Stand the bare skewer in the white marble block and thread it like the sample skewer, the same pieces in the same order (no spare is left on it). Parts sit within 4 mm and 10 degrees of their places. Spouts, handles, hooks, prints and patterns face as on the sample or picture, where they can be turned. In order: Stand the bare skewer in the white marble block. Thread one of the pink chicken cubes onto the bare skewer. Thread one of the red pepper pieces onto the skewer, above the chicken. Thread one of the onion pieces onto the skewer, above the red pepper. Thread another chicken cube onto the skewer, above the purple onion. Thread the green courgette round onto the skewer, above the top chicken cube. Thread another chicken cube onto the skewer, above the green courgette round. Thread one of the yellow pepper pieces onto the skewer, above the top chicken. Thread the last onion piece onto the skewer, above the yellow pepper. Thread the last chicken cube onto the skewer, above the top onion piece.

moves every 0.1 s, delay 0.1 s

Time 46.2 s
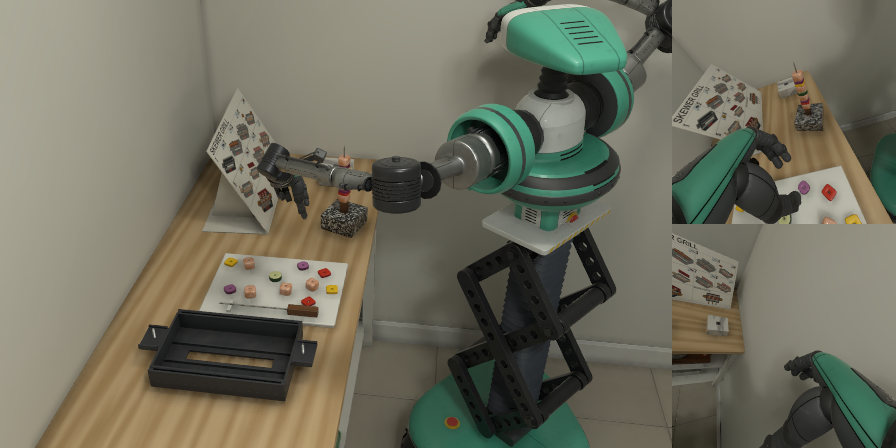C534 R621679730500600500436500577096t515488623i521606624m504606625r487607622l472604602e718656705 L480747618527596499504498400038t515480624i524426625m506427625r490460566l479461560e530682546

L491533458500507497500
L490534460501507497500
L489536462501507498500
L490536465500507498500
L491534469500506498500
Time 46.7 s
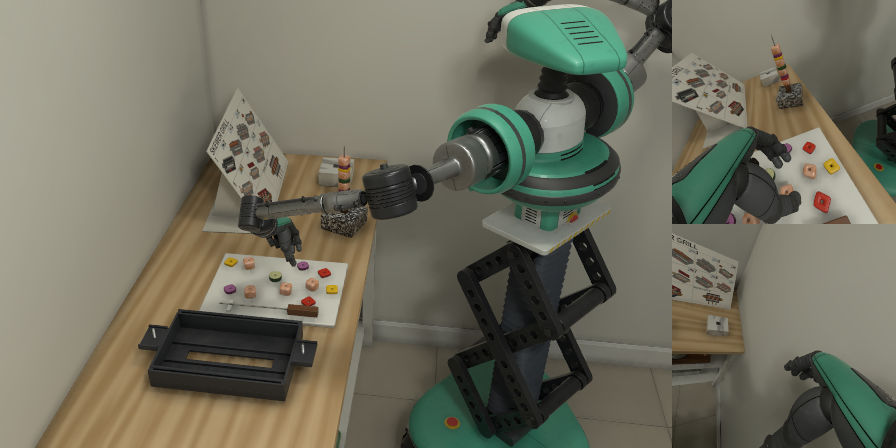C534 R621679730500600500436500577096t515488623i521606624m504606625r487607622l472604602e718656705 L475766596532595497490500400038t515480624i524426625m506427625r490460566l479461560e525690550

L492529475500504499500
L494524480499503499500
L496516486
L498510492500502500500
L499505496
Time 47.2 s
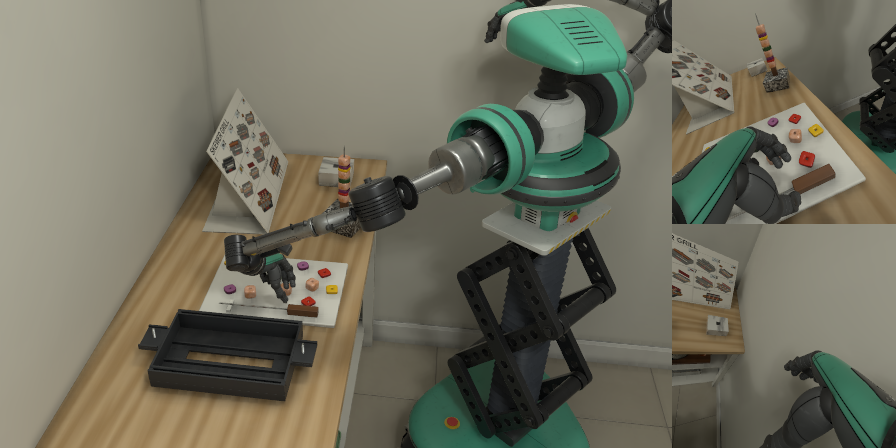C534 R621679730500600500436500577096t515488623i521606624m504606625r487607622l472604602e718656705 L471779585534594495484500401038t515480624i524426625m506427625r490460566l479461560e521700556

L499502499
hold
hold
hold
hold
L505507501t500497500i500503500m500503500
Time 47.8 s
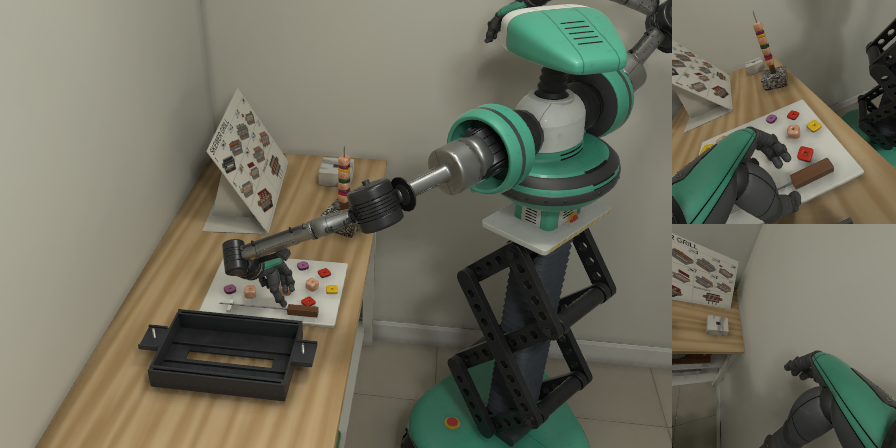C534 R621679730500600500436500577096t515488623i521606624m504606625r487607622l472604602e718656705 L471780585534594495483500401038t515480624i524426625m506427625r490460566l479461560e521700557

L509514503t500494499i500502500m500502499r500500499
L510516504t501484497i499507499m500507498r500500497l500500498
L508516503500499500500t500498500i500501500m500501500r500500499l501500500
L504516502t501491498i500505499m500505499r500500499l501500499
L502515501500500500500t499507501i501498500m500498501r500500502l500500501
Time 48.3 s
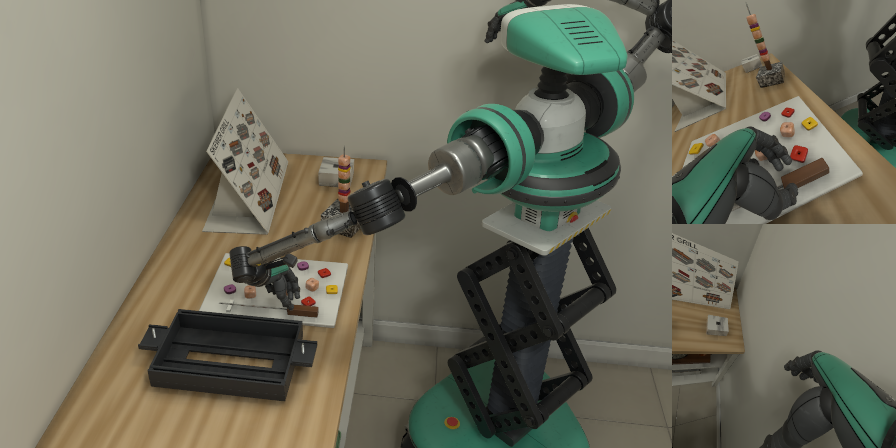C534 R621679730500600500436500577096t515488623i521606624m504606625r487607622l472604602e718656705 L475788586534594495484500401025t515471623i523431625m506431624r490460565l479461559e521702557

L501512500i500499501
L500509500t499507502l500500501
hold
hold
Lm500498502
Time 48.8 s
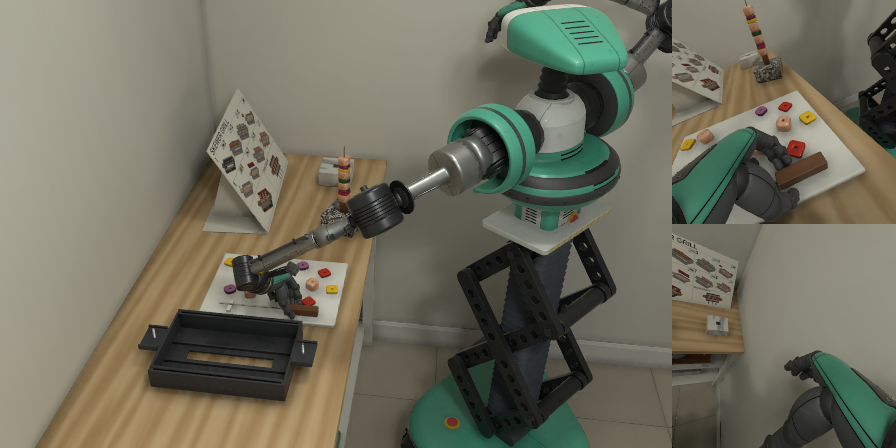C534 R621680730500600500436500577096t515488623i521606624m504606625r487607622l472604602e718656705 L475792586534594495484500401031t515477625i523430626m506431624r490460566l479461560e521704558

hold
Lt500497500i500503500m500500502
L500501500t501495499i500503499m500499500
L500499499t501490498i500505499m500502500r500500498l500500498
Lt501486496i500507498m500505498r500500497l501500497
Lt501484496i499508498m499507498r500500497
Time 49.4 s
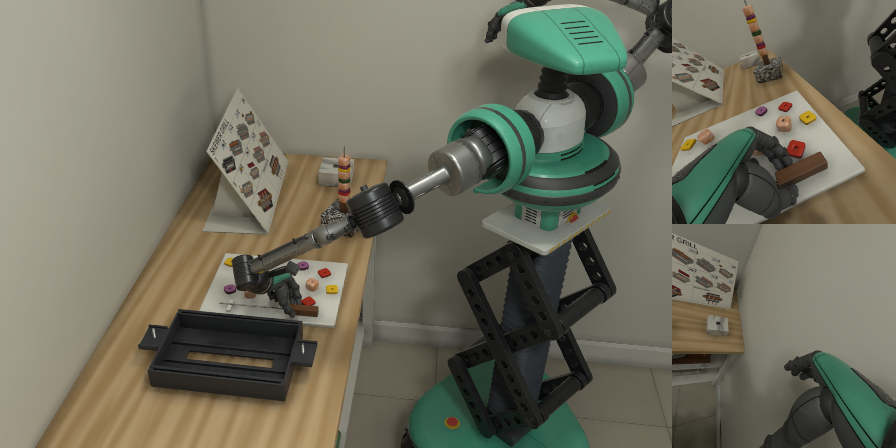C534 R621680730500600500436500577096t515488623i521606624m504606625r487607622l472604602e718656705 L475792586534594495484500401019t516468623i523435625m506433624r490460565l479461558e521704558

Lr500500497l501499497
L501498501i499507498m500505499r500500497
L501490501500500501500i499508498m500506499r500500497l500500498
L500481501500500503500t502489497r500500497l500500498
L500473505501500505500t502488496i499508498l500500498
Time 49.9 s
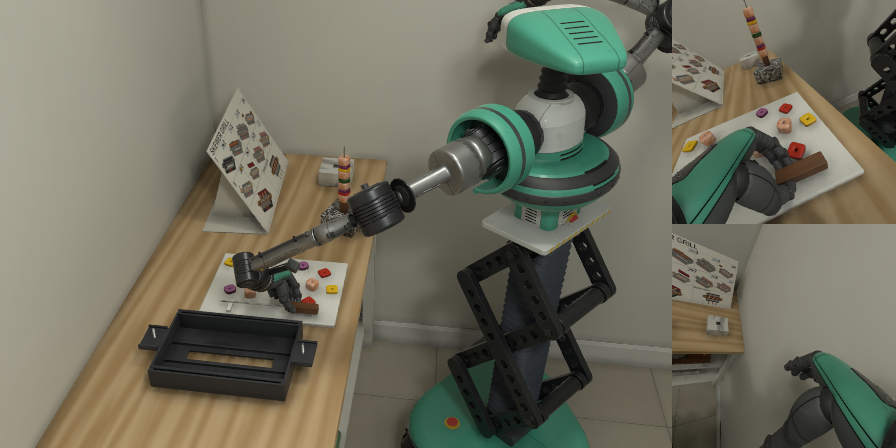C534 R621679730500600500436500577096t515488623i521606624m504606625r487607622l472604602e718656705 L475788586532595494484500401015t515466623i523436625m506435624r490460560l479460555e522700555

L500467513501500507500t502487496i499508498m500506498r500499497l500499498
L499466526501500508500
L498469537502500510500
L497473544502500510500i499509498r500499498l500499498
L497475547502500510500
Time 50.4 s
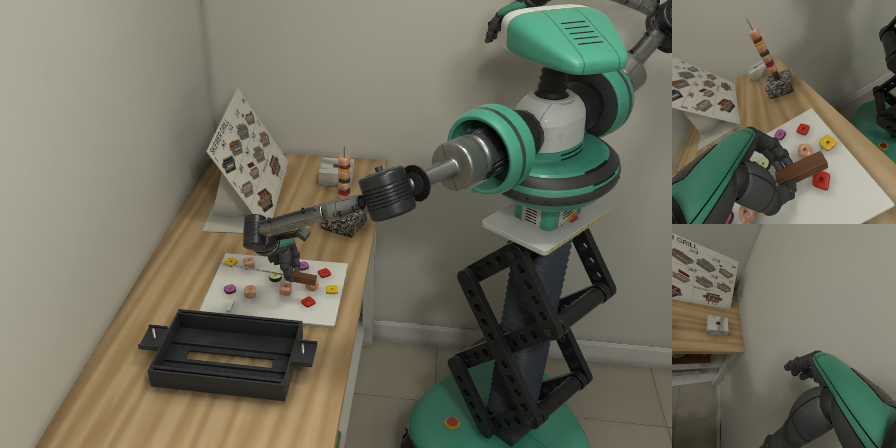C534 R621679730500600500436500577096t515488623i521606624m504606625r487607622l472604602e718656705 L474771602516599497484499401015t515466623i523436625m506435625r490459557l478459552e526687549

L497476548502500511500
L496475548502500511500r499498499
L497475548502500511500
L497476547502500511500
L497476547502500511500
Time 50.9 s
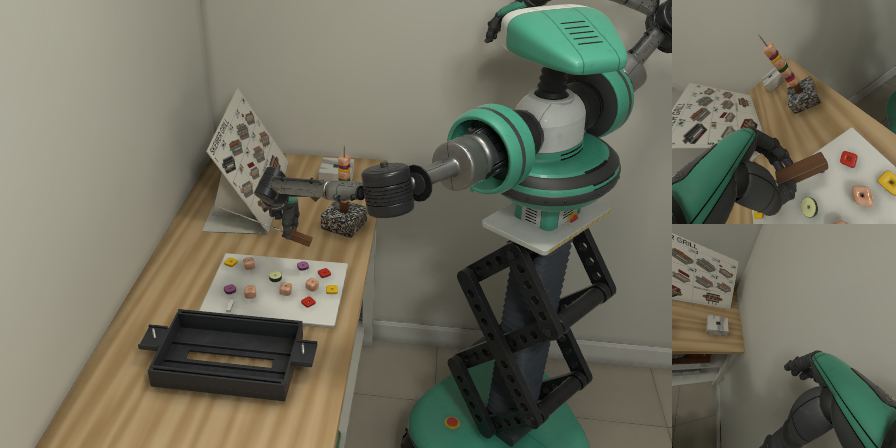C534 R621679730500600500436500577096t515488623i521606624m504606625r487607622l472604602e718656705 L472758628496600500484499401015t515466623i523436625m506435625r490457556l478459551e526687550

L496477548502500511500
L496477548502500511500
L497476548502500511500
L498476548502500511500
L499478548502500511500e485516525
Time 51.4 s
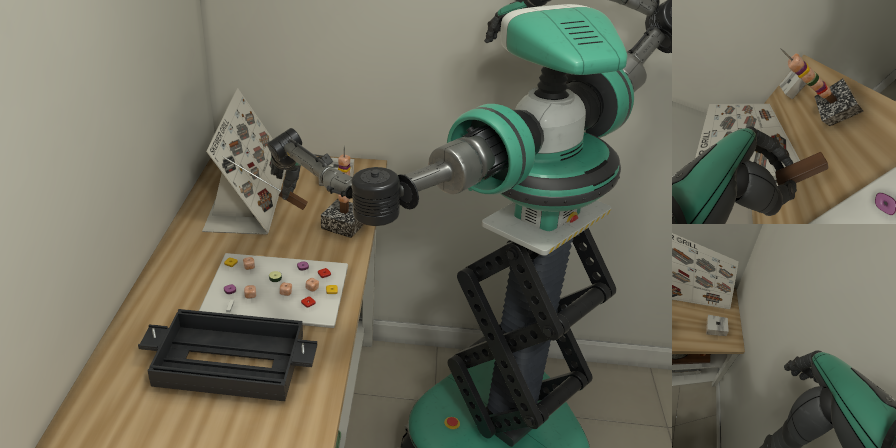C534 R621679730500600500436500577096t515488623i521606624m504606625r487607622l472604602e718656705 L470745654476597503484499401015t515466623i523436625m506435625r490457556l478459551e520697558

L501479548502500511500
L503479549502500511500
L506482549502500510500
L509484550502500510500
L514487550502500509500
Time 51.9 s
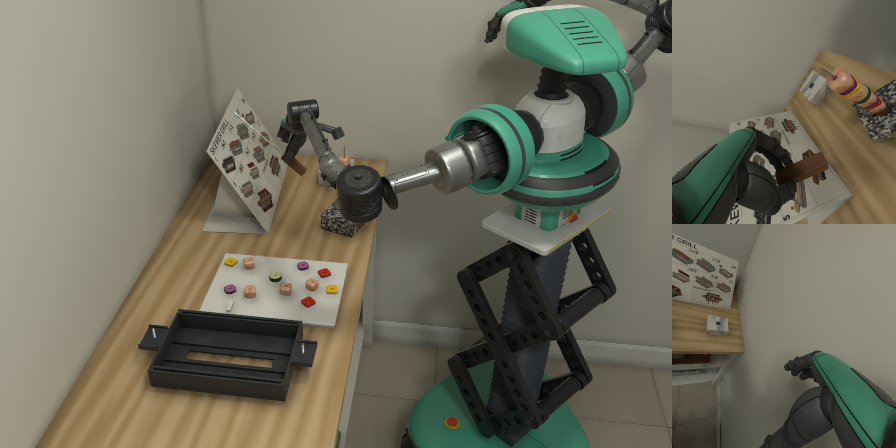C534 R621679730500600500436500577096t515488623i521606624m504606625r487607622l472604602e718656705 L472735681458591506484500401015t515466623i523436625m506435625r490457556l478459551e513704576

L518490549502500509500
L522496548501500509500
L525502547501501510500
L525508547502501512500
L525513546503500514500
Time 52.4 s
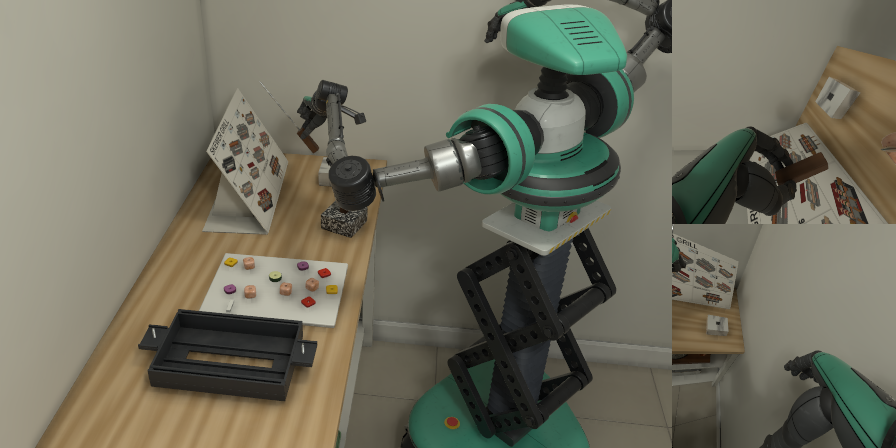C534 R621679730500600500436500577096t515488623i521606624m504606625r487607622l472604602e718656705 L484734708443581509484499401015t515466623i523436625m506435625r490457556l478459551e511710598

L524519544503500516500
L524525542502500517500e509516535
L523529541502500518500
L522531540503501518500
L522534539503501518500
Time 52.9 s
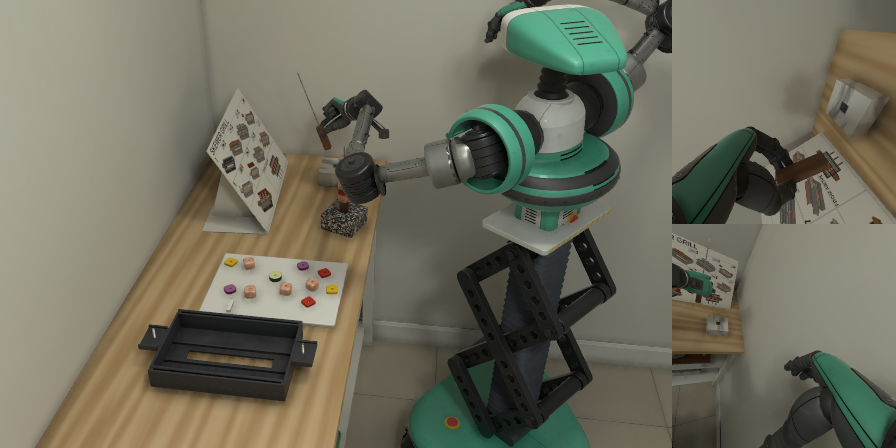C534 R621680730500600500436500577096t515488623i521606624m504606625r487607622l472604602e718656705 L497746731420559513484500401015t515466623i523436625m506435625r490457556l478459551e518720618

L521534537503501518500
L518533534502501516500
L514532529502500513500
L510527522501500509500
L506523515500501505500
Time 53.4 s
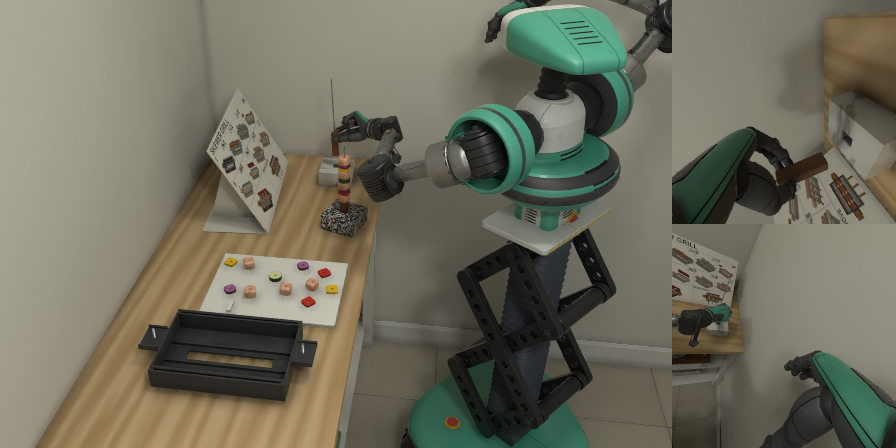C534 R621680730500600500436500577096t515488623i521606624m504606625r487607622l472604602e718656705 L506761748408536515484500401015t515466623i523436625m506435625r490457556l478459551e532730635

L501516509
L500510505500500501500e505499507
L500505502
hold
hold
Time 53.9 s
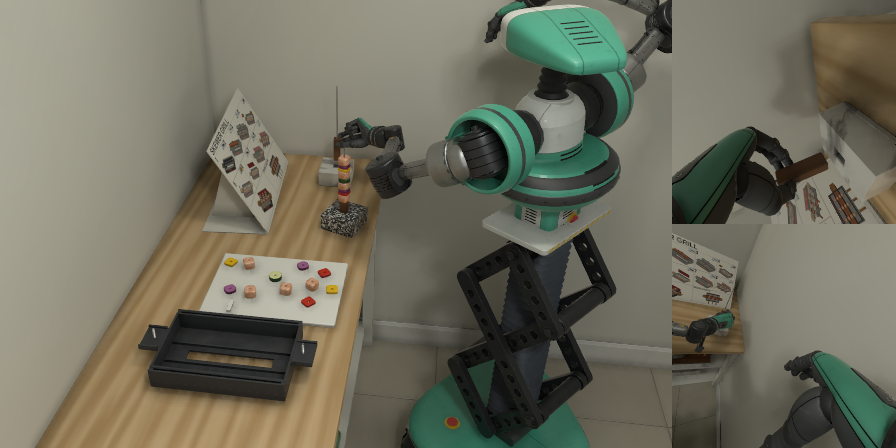C534 R621680730500600500436500577096t515488623i521606624m504606625r487607622l472604602e718656705 L506766752407534515484500401015t515466623i523436625m506435625r490457556l478459551e535730638

hold
L498505498501500499500
L497511497
L498512497
L500510499
L501509500
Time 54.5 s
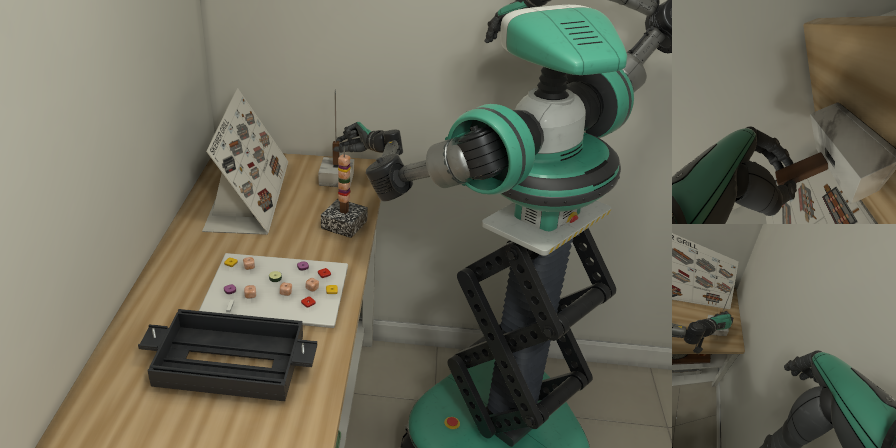C534 R621680730500600500436500577096t515488623i521606624m504606625r487607622l472604602e718656705 L506770751408535516484501401015t515466623i523436625m506435624r490457556l478459551e536732637

L500507500
L500503500
hold
L500500499
hold
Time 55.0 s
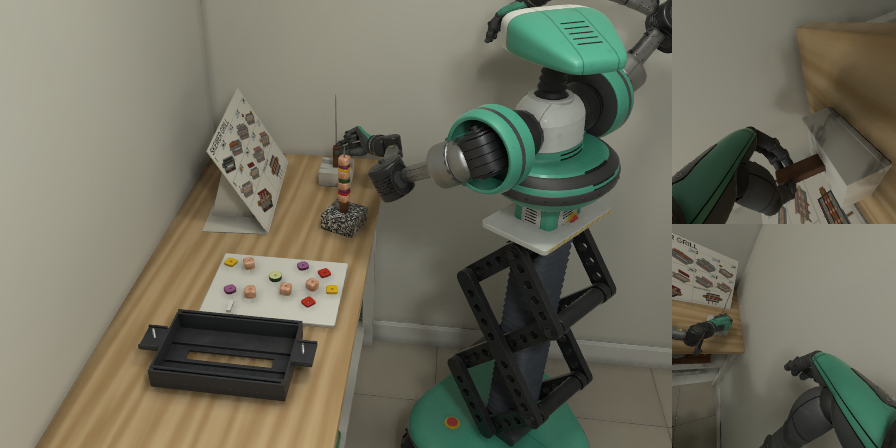C534 R621680730500600500436500577096t515488623i521606624m504606625r487607622l472604602e718656705 L506773751408535516484501401015t515466623i523436625m506435624r490457556l478459551e536732638

hold
hold
L500506500
L500513500
L500517500
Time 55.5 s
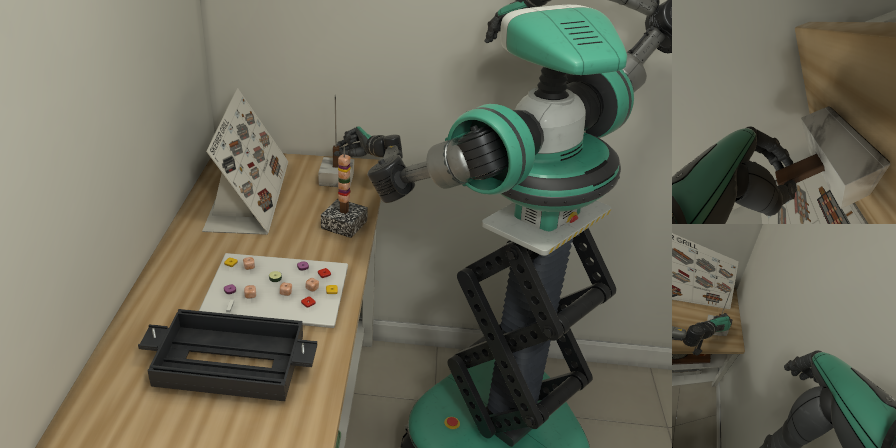C534 R621679730500600500436500577096t515488623i521606624m504606625r487607622l472604602e718656705 L506775751408535516484501401015t515466623i523436625m506436624r490457556l478459551e538733638

L500516500
L500512500
L500508500
hold
hold
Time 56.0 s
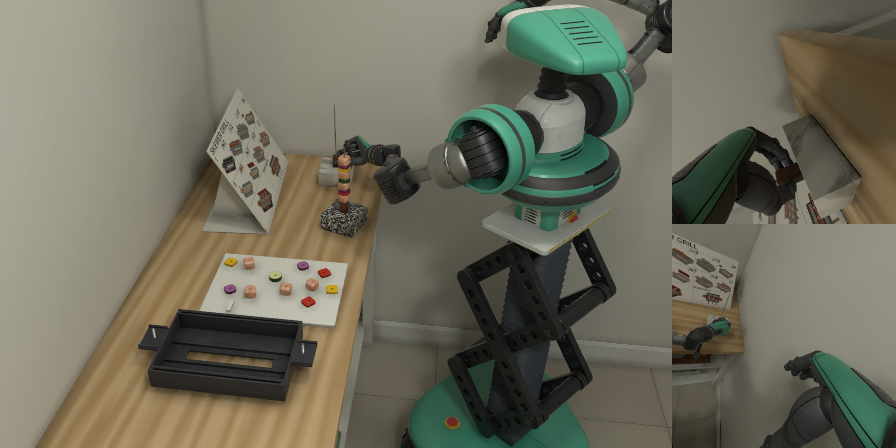C534 R621679730500600500436500577096t515488623i521606624m504606625r487607622l472604602e718656705 L506781751407535516484501401015t515466623i523437625m506436624r490457556l478459551e540735639

hold
hold
L499501499500499500500t502493498i500504499m500503499
L499500499t501500500i500500501m500501500
Lt500501500i500499500m500499500
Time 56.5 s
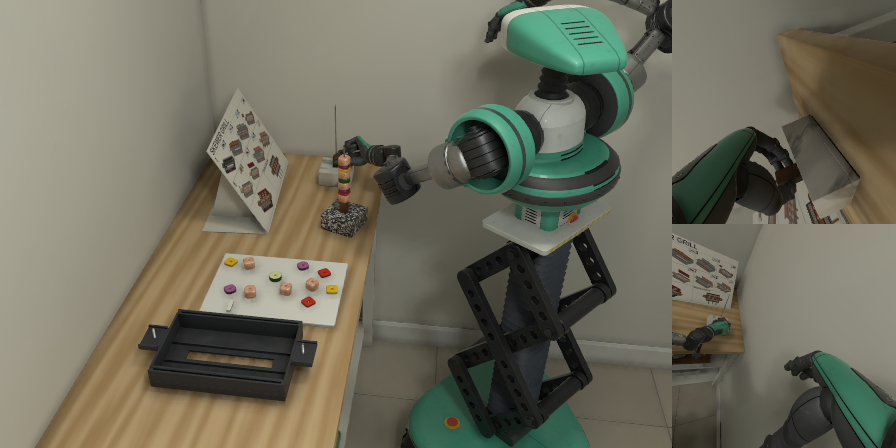C534 R621679730500600500436500577096t515488623i521606624m504606625r487607622l472604602e718656705 L506781750407534515484501401016t515467623i523436625m506436624r490457556l478459551e540735639

L501499500t500501500i500498500m500498500
L507496499t500502500i500498499m500497500
L513492498t500502500i500497500m500497500
L519488497t500510500i500492500m500492500r500502504l500501503
L522486497t500510500m500494500
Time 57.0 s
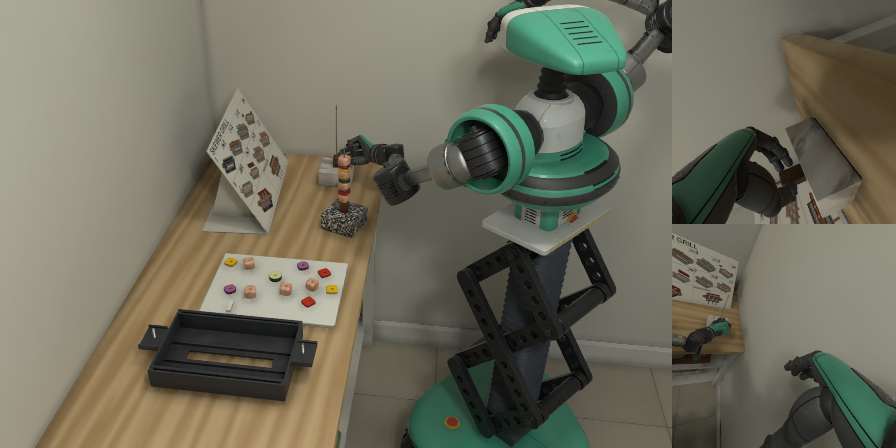C534 R621680730500600500436500577096t515488623i521606624m504606625r487607622l472604602e718656705 L510779750407535515484501401022t515470624i523433625m506432625r490457556l478459551e539736638

L519488497r500502507l501502506
L514491498t500504501r500500504e497498499
L508495499r500500504l500500503e498497500
Lm500499501l500500502
Lr500500502
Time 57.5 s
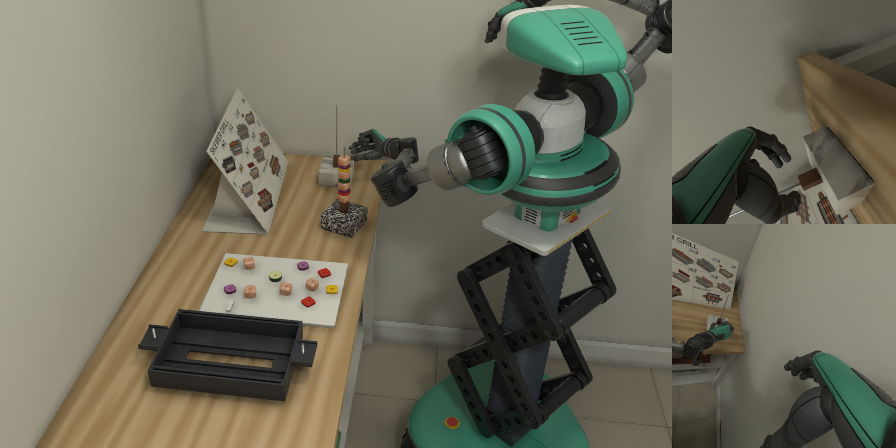C534 R621679730500600500436500577096t515488623i521606624m504606625r487607622l472604602e718656705 L517774748407535515484501401038t515480625i523426626m506427625r490459563l478460557e538735637

Lr500500502
Ll501500501
Lr500501501l501500501
Lr500501501
hold
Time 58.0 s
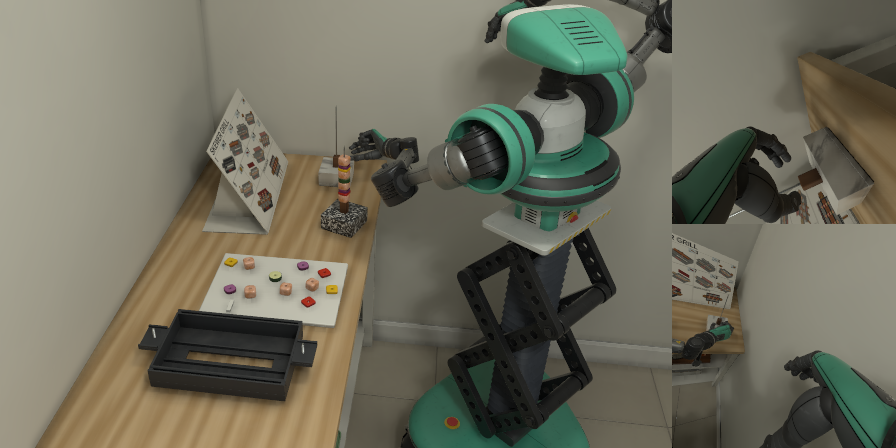C534 R621680730500600500436500577096t515488623i521606624m504606625r487607622l472604602e718656705 L517774749407535515484501401039t515480625i523426626m507426626r490459566l479461559e539735637

hold
hold
hold
hold
hold
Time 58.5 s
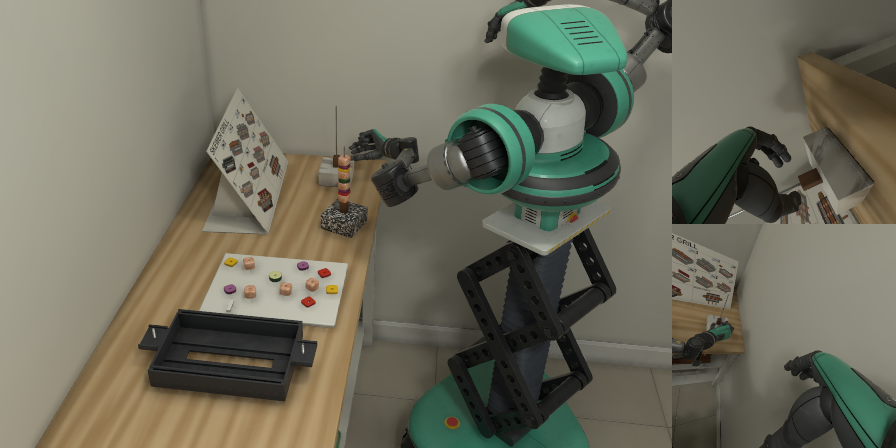C534 R621680730500600500436500577096t515488623i521606624m504606625r487607622l472604602e718656705 L517774749407535515484501401039t515480625i523426626m507426626r490460566l479461559e539735637

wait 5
Lt500502500i500498500m500501499
Lt500509501i499489502m499513492
Lt500520501i496479501m498525477
Lt500527499i495473499m499528459
Lt500523497i494479496m502518461
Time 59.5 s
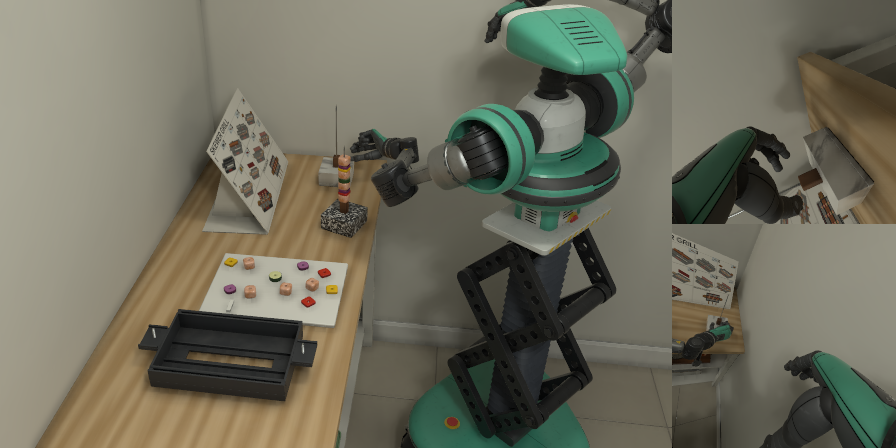C534 R621680730500600500436500577096t515488623i521606624m504606625r487607622l472604602e718656705 L517774749407535515484501401050t515493626i521410627m504445610r490460566l479461559e539735637

Lt500514497i495489497m501506476
Lm500500489
Lm500500495
hold
hold
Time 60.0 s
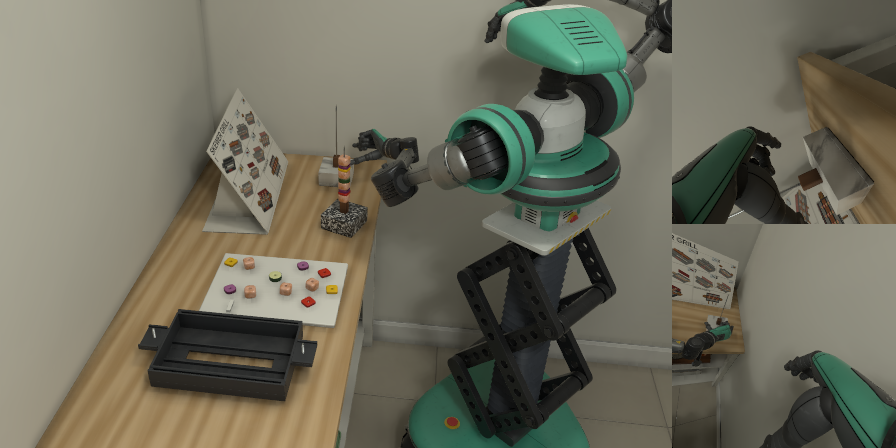C534 R621679730500600500436500577096t515488623i521606624m504606625r487607622l472604602e718656705 L517774749407535515484501401071t515512623i515395624m506457575r490460566l479461559e539735637

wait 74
L500498499t500496501i500502501
L499492496501499499500t500489502i500512502
L497485491502499498500t500485501i500517499
L496477485502498496500t500487498i500514497
L496469481503496495500t500490493i500510490
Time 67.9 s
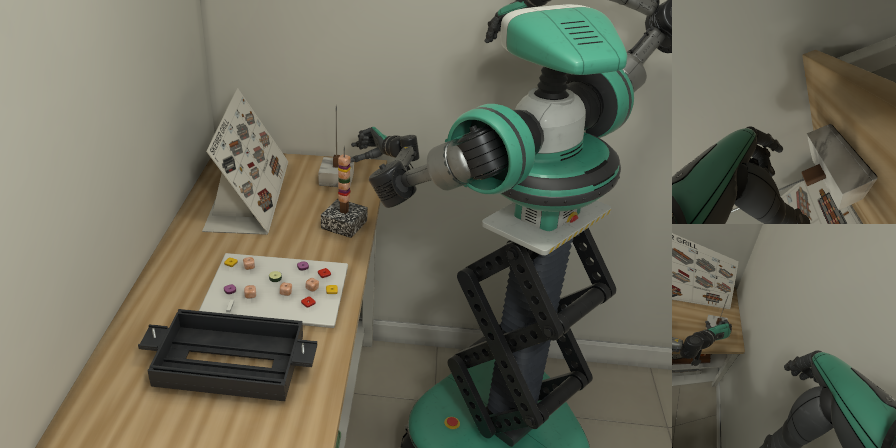C534 R621680730500600500436500577096t515488623i521606624m504606625r487607622l472604602e718656705 L517770746408536515485503401051t515500625i515410625m506457575r490460566l479461559e535735633

L494462478504495495500t500490487i500510484
L494458475504495494500t501490485i501511487
L493455474504495493500t501492489i501503492e481488481
L493454473505494493500t501494494i501503498e483487483
L493453473505494493500t500498498i500500499e485488484
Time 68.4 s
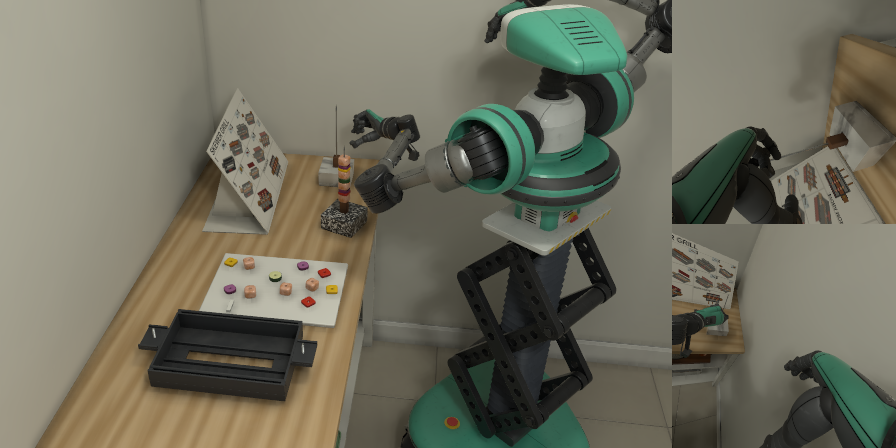C534 R621680730500600500436500577096t515488623i521606624m504606625r487607622l472604602e718656705 L513749733412547510494511401029t516484608i516423608m506457575r490460566l479461559e525730623

L493454472504494493500t500496499i500504499m500500498r500500499l500500499e487488485
L491455471504494493500t500499499i500501500m500499500r500499500l500500501
L489457470505493492500r500499500
L485461466506492490500m500500501r500500501l500500501
L481466463507491489500
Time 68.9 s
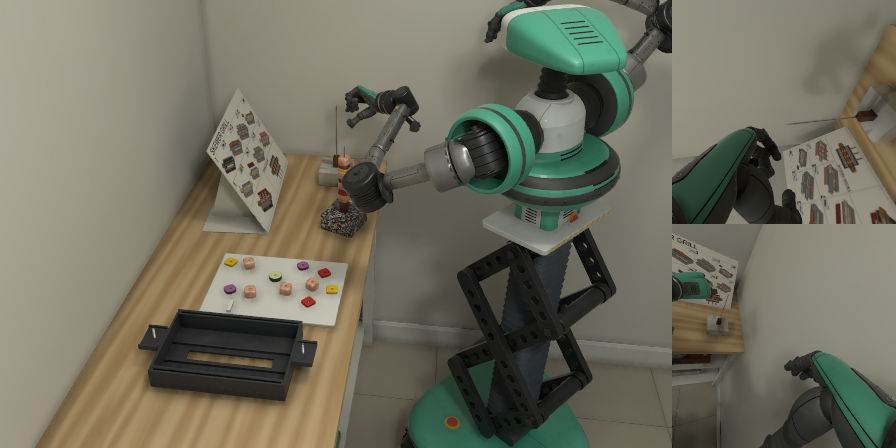C534 R621680730500600500436500577096t515488623i521606624m504606625r487607622l472604602e718656705 L509725717419558506508520402026t516481606i516425608m506456574r490459566l479461560e518724613

L476475461508491488500
L472484460508490487500
L469494459508490487500e495493461
L468502460508490487500e497493457
L467508461508490487500e501494456
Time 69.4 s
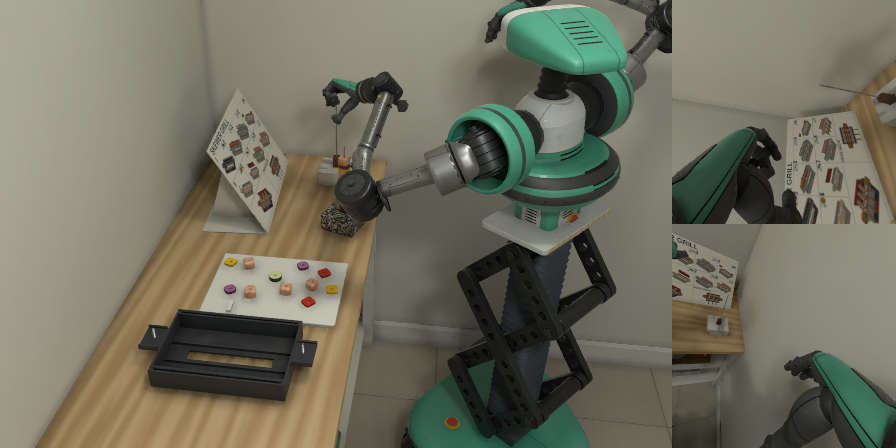C534 R621679730500600500436500577096t515488623i521606624m504606625r487607622l472604602e718656705 L494717695434575503530530409026t516482606i516425608m506457574r490460567l478461560e514720593

L468514462508490487500e504493455
L471517461509490487500
L474520459509490487500
L478522457508491487500
L482524457508491488500
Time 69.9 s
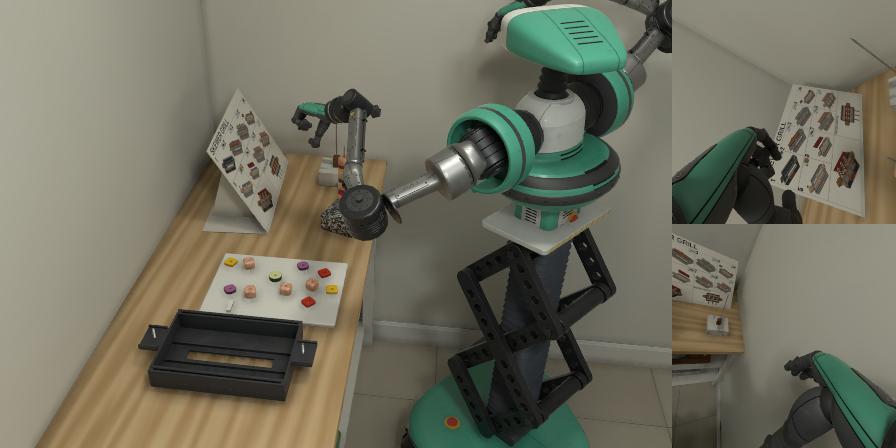C534 R621680730500600500436500577096t515488623i521606624m504606625r487607622l472604602e718656705 L478727674455589506554533422026t516482606i516425608m506457574r490460567l478461560e518712567

L487524461507491489500
L491523465506493489500e514417472
L494525465506493489500e517416484
L494527459507492489500
L496529456508491488500
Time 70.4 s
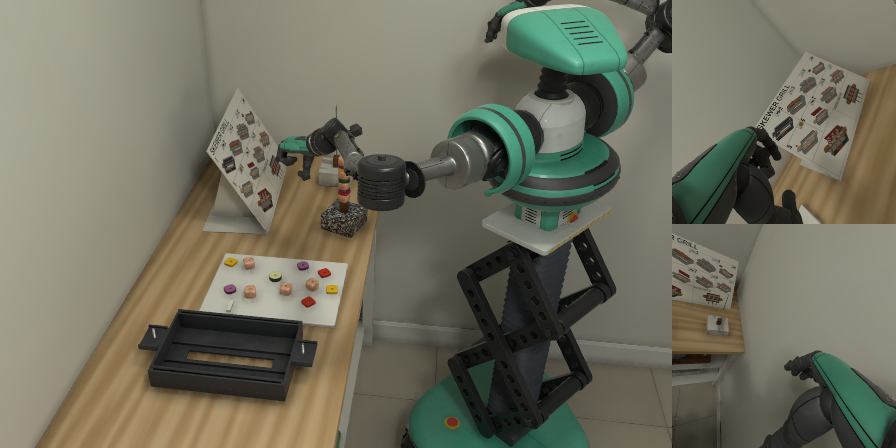C534 R621680730500600500436500577096t515488623i521606624m504606625r487607622l472604602e718656705 L473741654473595513571528436026t516482606i516425608m506457574r490460567l478461560e527675552

L497530454508491488500
L498531455507491488500
L499531456507491488500
L499532457507492489500
L499532457507492489500
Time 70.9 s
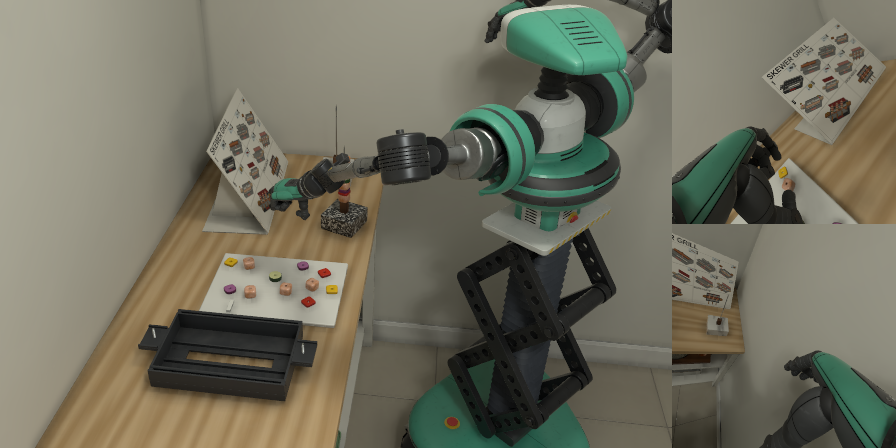C534 R621679729500600500436500577096t515488623i521606624m504606625r487607622l472604602e718656705 L471757630492597524586519452026t516482606i516425608m506457574r490460567l478461560e535669546

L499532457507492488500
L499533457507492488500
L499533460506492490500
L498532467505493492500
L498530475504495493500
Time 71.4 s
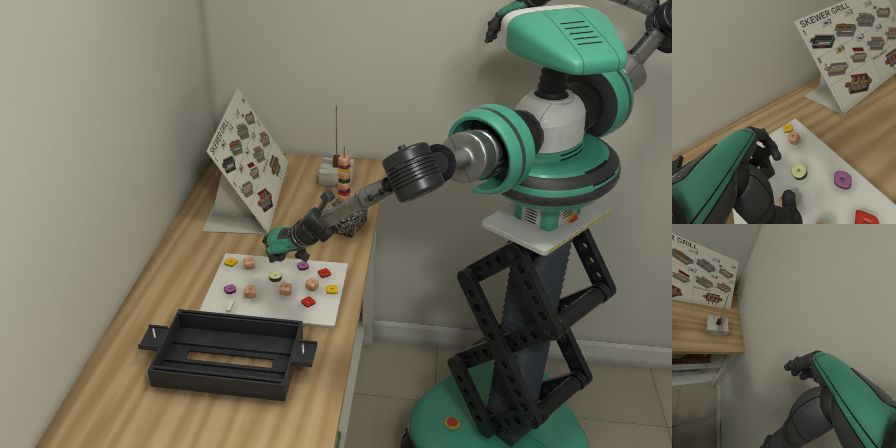C534 R621679730500600500436500577096t515488623i521606624m504606625r487607622l472604602e718656705 L471775608507593536594506467026t516482606i516425608m506457574r490460567l478461560e537676541

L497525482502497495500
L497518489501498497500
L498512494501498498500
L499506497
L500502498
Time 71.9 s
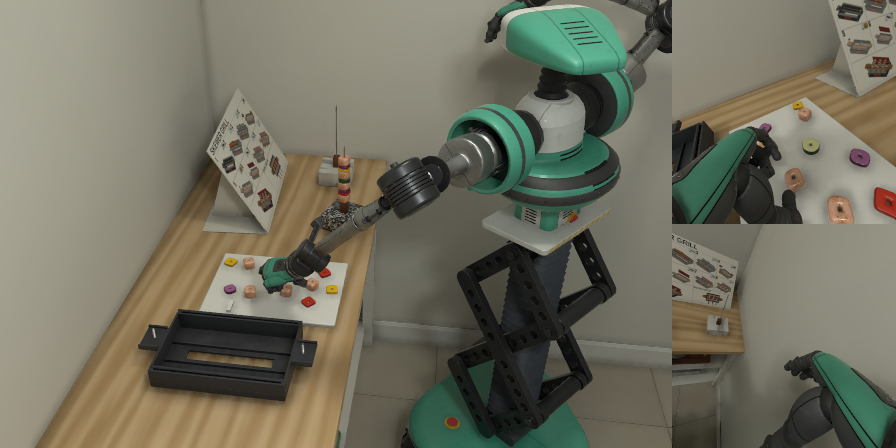C534 R621679730500600500436500577096t515488623i521606624m504606625r487607622l472604602e718656705 L469786601512591540596500472026t516482606i516425608m506457574r490460567l478461560e535682541

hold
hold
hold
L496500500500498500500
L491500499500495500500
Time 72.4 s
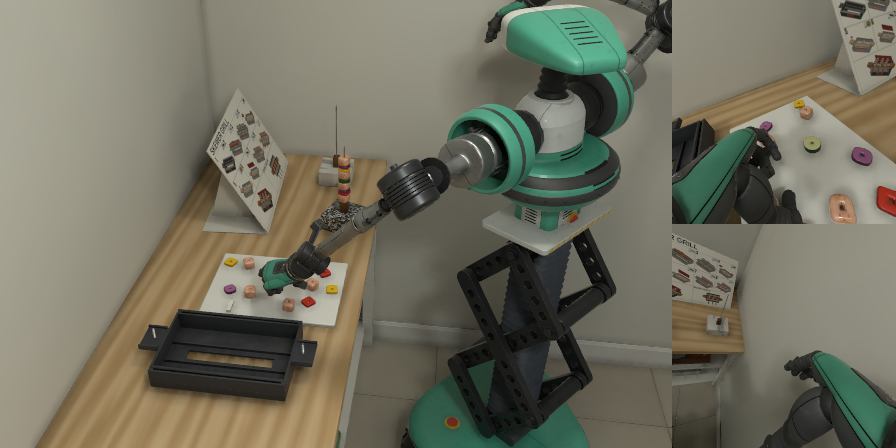C534 R621679730500600500436500577096t515488623i521606624m504606625r487607622l472604602e718656705 L469786601512591540596500472026t516482606i516425608m506457574r490460567l478461560e535682541

L485499498500492500500
L482499498500490500500
L478500497500488500500
L476500497500487500500
L477499497499487501500
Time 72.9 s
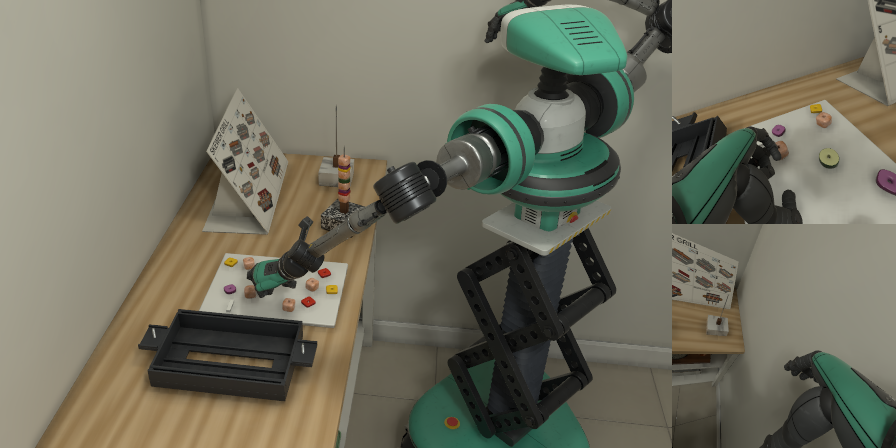C534 R621679730500600500436500577096t515488623i521606624m504606625r487607622l472604602e718656705 L459786600505591542599500490026t516482606i516425608m506457574r490460567l478461560e533685543

L479499498499488501500
L483499499500491500500
L487499498500493500500
L491499499500495500500
L494499499500497500500
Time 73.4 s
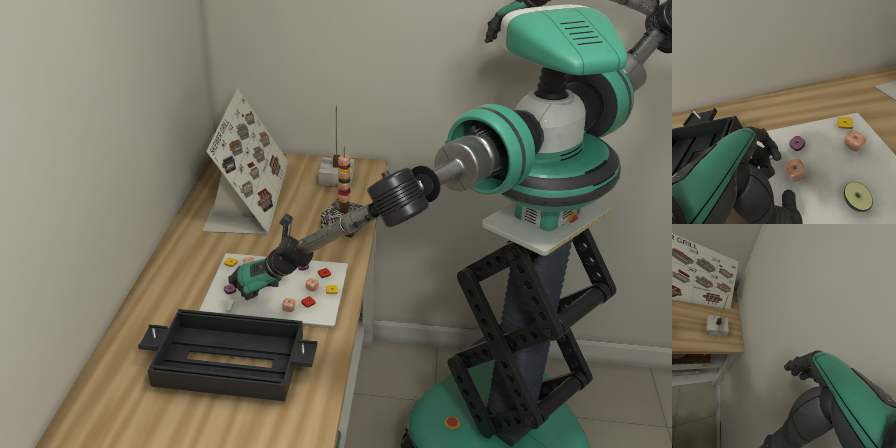C534 R621679730500600500436500577096t515488623i521606624m504606625r487607622l472604602e718656705 L450786599497591542600500508026t516482606i516425608m506457574r490460567l478461560e530688545

hold
hold
hold
L498503506t500499500i500501500r500500499
L496506511500499500500t500496500i500504499m500500499r500500498l501500499
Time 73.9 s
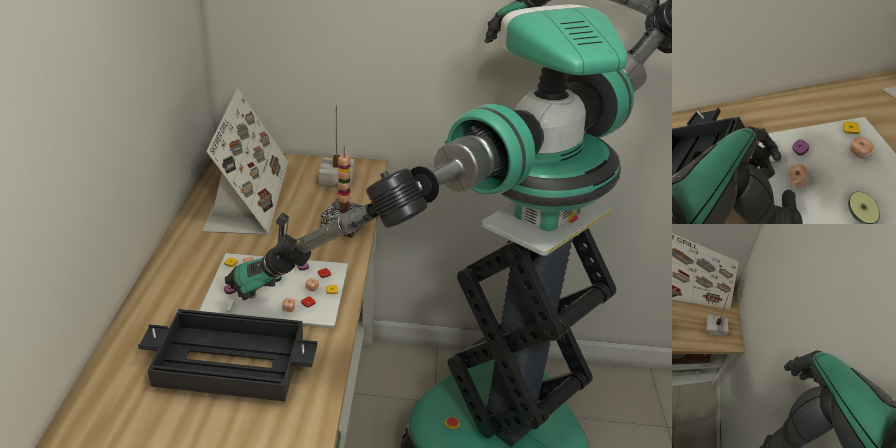C534 R621679730500600500436500577096t515488623i521606624m504606625r487607622l472604602e718656705 L448786600496591542600500509025t516481606i516425608m506457574r490460566l478461560e530689545

L495510512t500499500i500502500m500500499r500500499l501500500
L495511510t500497500i500504499l500500499
L497511507t500493499i501508498m500500497r500500497l500500498
L500512503t500499500i500502500m500500501r500500501l500500501
L500509501t501498500i501504501l500500501
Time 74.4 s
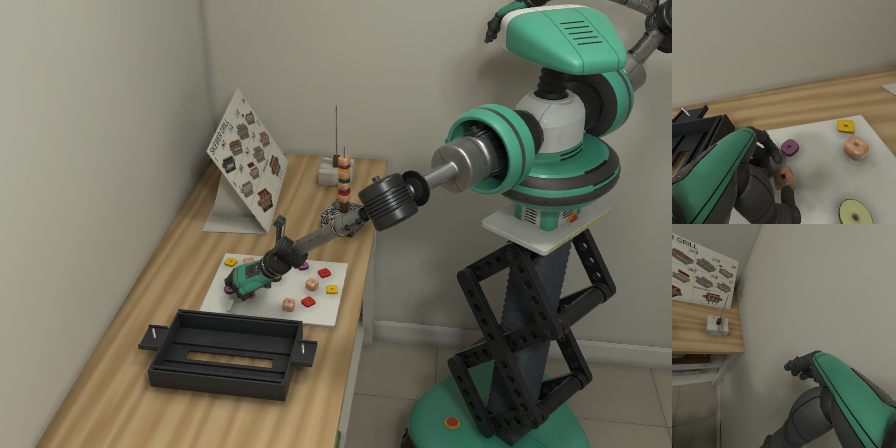C534 R621679730500600500436500577096t515488623i521606624m504606625r487607622l472604602e718656705 L447792604496591541599500510015t516475606i517433606m506457572r490460564l479461558e526694549

L500506500t501498501i500503502m500500502r500500502
L500503499
Lt500499499i500501499
L500501500t500494498i501506497m500500498r500500498l501500498
Lt500489496i502511494m500500497r500500497
Lt501487496i502513494m500500497l501500497
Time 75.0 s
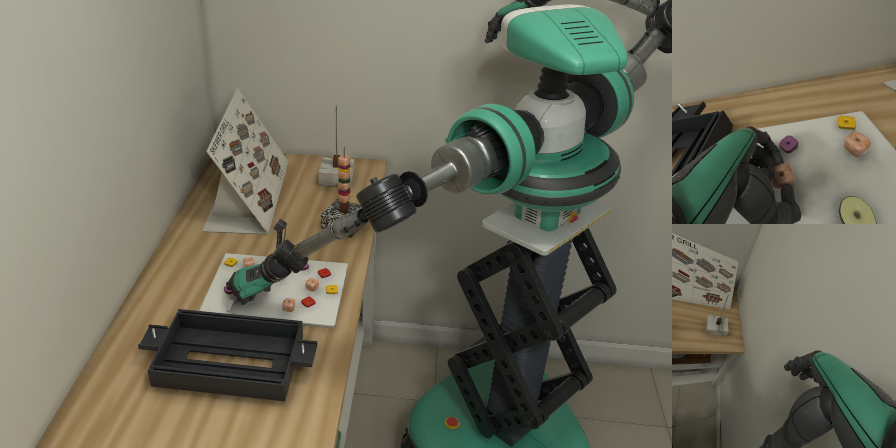C534 R621680730500600500436500577096t515488623i521606624m504606625r487607622l472604602e718656705 L447794604496591542599500510014t517474606i518434607m506457573r490460565l479461559e526695550

Lt501487495i503514494m500500497r500500497
Lt501486495m500500497r500500497l501500497
Lm500500497
L500499500m500500497r500500497l500500498
L500492501i501514493m500500497l500500498
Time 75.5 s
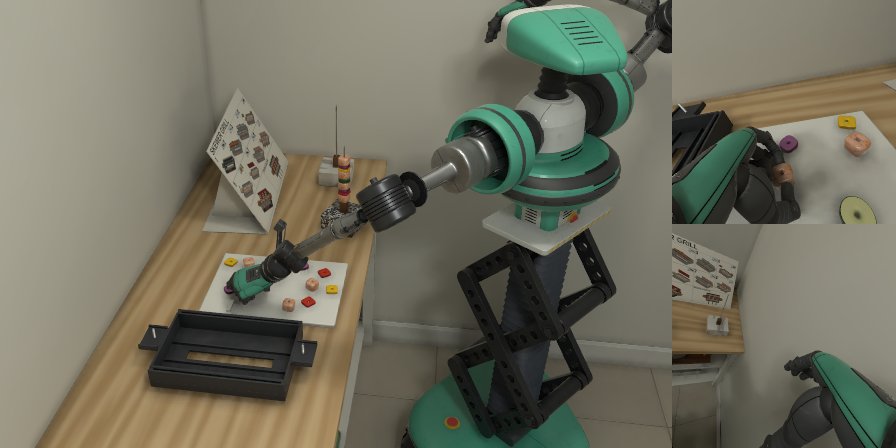C534 R621679730500600500436500577096t515488623i521606624m504606625r487607622l472604602e718656705 L447794604496591541599500510013t518473606i519434608m506456568r490460561l479461555e526695550

L500482502
L502473507m500500497r500499497l500499498
L505469516
L509470529499501500500
L513474540499502500500m500499498r500499499l500499499
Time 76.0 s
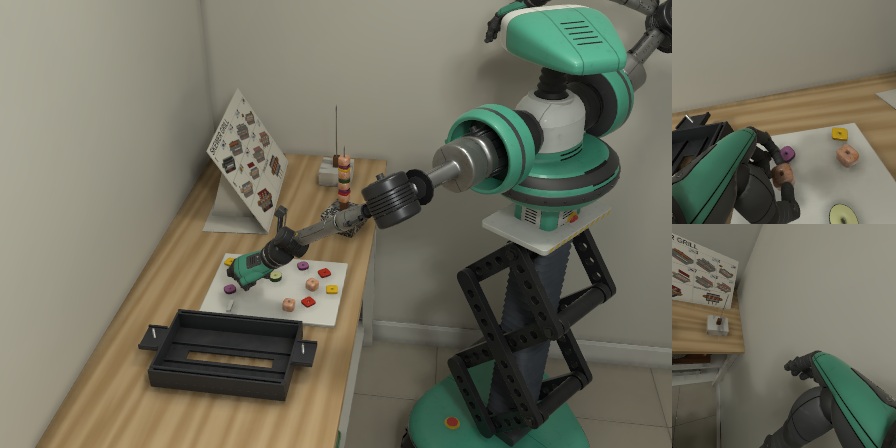C534 R621679729500600500436500577096t515488623i521606624m504606625r487607622l472604602e718656705 L448782609496591541599500510013t518473607i518434608m506456564r490459557l479460552e529690546

L514476546500503500500
L514476547500503500500
L514475546500502500500m500499500r499499499l500499499
L515476546500502500500
L515476546500502500500
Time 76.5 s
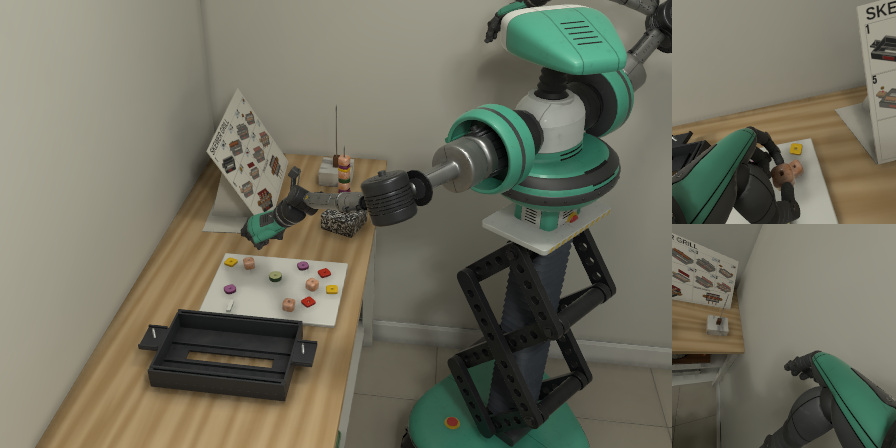C534 R621679730500600500436500577096t515488623i521606624m504606625r487607622l472604602e718656705 L457769634498591541600500506013t518473607i518434608m506455563r490458556l478458551e526692550

L514476546500502500500
L514476546500503500500
L515477547500503500500
L515478547500502500500
L515478547500502500500
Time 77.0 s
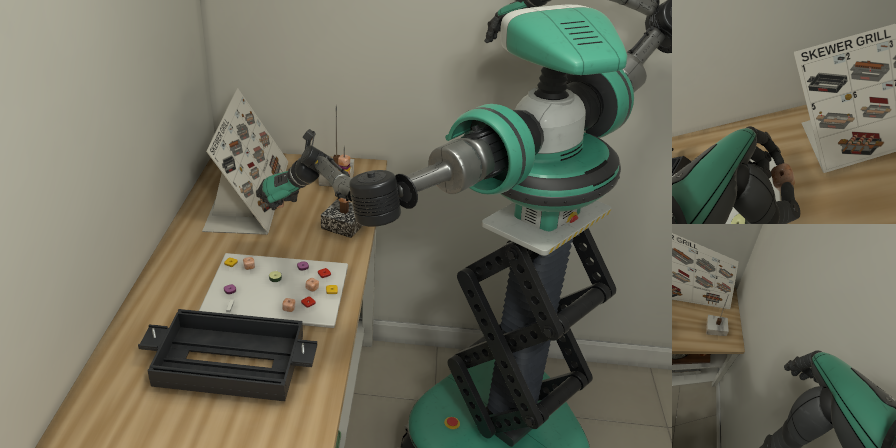C534 R621679730500600500436500577096t515488623i521606624m504606625r487607622l472604602e718656705 L466756659499591540600500501013t518473607i518434608m506455563r490458556l478458551e518698561

L516479547500502500500
L516481547500503500500e485507536
L517482548
L517482548499502501500
L518484549499503501500
